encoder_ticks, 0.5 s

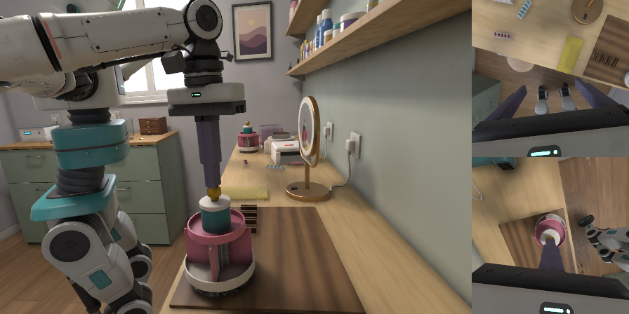R joints 110 99 -99 111 -89 101 -31, 318 -507 210, 1 -1 -100, -68 73 -1, 0. L joints 124 6 -110 83 -54 81 -112, 439 -11 292, 0 0 -100, 0 -100 0, 128. Torso joints 376. Base. Camera 229 -921 361, 30 92 -25, 94 -32 -5
3298,3170,925,3310,1030,3197,1699,0,3455,2121,795,2994,1428,2966,771,128,376,0,0,2048

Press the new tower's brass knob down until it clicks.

3278,3172,906,3303,1023,3165,1690,0,3452,2113,795,2980,1430,2972,766,128,374,0,0,2048
